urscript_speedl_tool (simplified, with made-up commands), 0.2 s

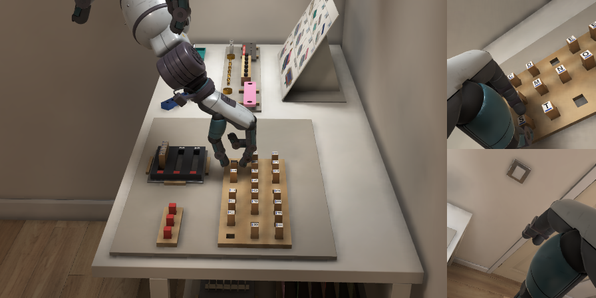R -132 246 900, 0 100 0, 98 0 -21, 119, tips 21 -14 152, 30 130 154, 6 130 155. L 18 715 1359, 0 100 1, -100 0 0, 9, tips 21 -37 153, 24 -79 155, 9 -54 93. Camera 768, 0 45 89, 100 1 0

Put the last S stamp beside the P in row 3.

right: speedl(in_tool([0.000, 0.000, 0.000, 0.00, 0.00, 0.00]), a=5)
right: rq_move(0)
right: set_thumb([0.000, 0.000, 0.000])
right: set_index([0.000, 0.000, 0.000])
right: set_middle([0.000, 0.000, 0.000])
left: speedl(in_tool([0.000, 0.000, 0.000, 0.00, 0.00, 0.00]), a=5)
left: rq_move(243)
left: set_thumb([-0.001, -0.013, 0.005])
left: set_index([0.000, 0.020, 0.005])
left: set_middle([0.000, 0.000, 0.000])
